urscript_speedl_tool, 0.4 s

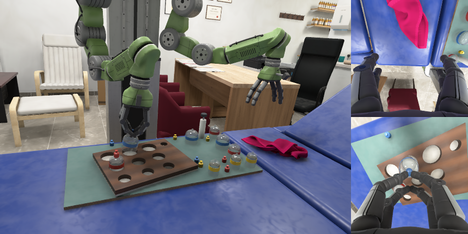R -117 313 695, -12 99 -3, 97 12 19, 3, tips 18 -9 146, 18 10 146, -18 6 145, -18 -4 145. L 406 248 965, 0 100 0, -92 0 -38, 126, tips 18 74 147, 18 -74 147, -18 -74 147, -18 74 147. Base. Camera 1134, 3 34 94, 100 -7 0

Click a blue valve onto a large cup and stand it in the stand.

speedl(in_tool([-0.001, 0.008, 0.022, 0.00, 0.00, 0.00]), a=5) # right
rq_move(255) # right
set_thumb([0.000, 0.000, 0.000]) # right
set_index([0.000, 0.000, 0.000]) # right
set_middle([0.000, 0.000, 0.000]) # right
set_ring([0.000, 0.000, 0.000]) # right
speedl(in_tool([0.000, 0.000, 0.000, 0.00, 0.00, 0.00]), a=5) # left
rq_move(0) # left
set_thumb([0.000, 0.000, 0.000]) # left
set_index([0.000, 0.000, 0.000]) # left
set_middle([0.000, 0.000, 0.000]) # left
set_ring([0.000, 0.000, 0.000]) # left
set_base([0.000, 0.000, 0.000])
